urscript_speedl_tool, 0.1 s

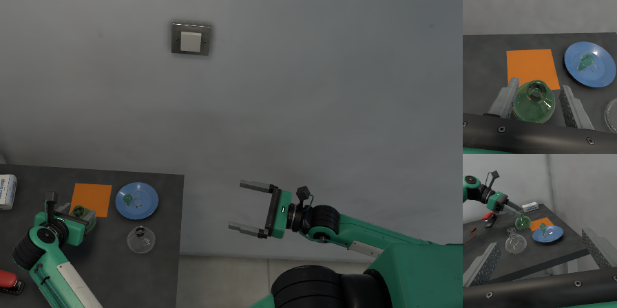R 138 1011 559, -97 8 24, 24 0 97, 110. L -257 1090 555, 20 63 75, 96 1 -26, 55. Camera 1168, 9 82 57, 99 -12 0

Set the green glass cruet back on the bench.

speedl(in_tool([0.000, 0.000, 0.000, 0.00, 0.00, 0.00]), a=5) # right
rq_move(0) # right
speedl(in_tool([0.009, 0.003, -0.049, 0.00, 0.00, 0.00]), a=5) # left
rq_move(127) # left
